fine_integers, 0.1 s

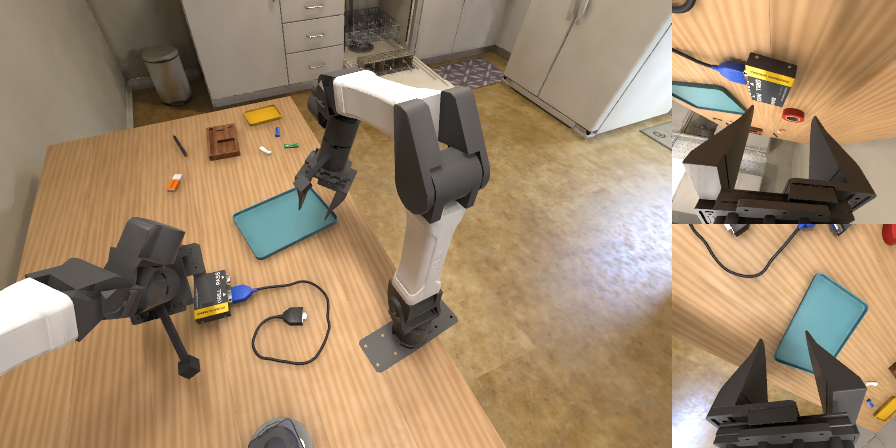R 330 -242 132, 4 28 -96, 74 64 22, 54. L 291 46 80, 56 -19 -80, 24 97 -6, 75. Camera -94 -40 641, 55 -33 -76, -51 -86 0
33015,-24190,13157,-12303,-27704,-4216,5400,29147,4586,8004,2774,24963,-1792,7500

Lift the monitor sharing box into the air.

33121,-19352,13061,-14067,-25925,-4456,5404,27994,2005,7046,3143,24304,-1726,7500
